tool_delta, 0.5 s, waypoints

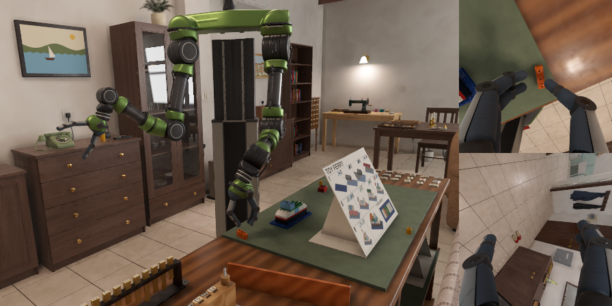R -638 215 1325, -67 52 -52, -42 -85 -31, 126, tips 0 -75 146, 12 74 147, -12 74 147. L 40 479 1102, 9 99 -12, -95 5 -30, 27, tips 0 23 145, 12 -21 147, -12 -21 147. Base. Camera 1350, -1 20 98, 100 3 0

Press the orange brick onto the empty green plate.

R500500500i500500500m500500500 L495509511497484471501t500500501i500500500m500500500 B500500500
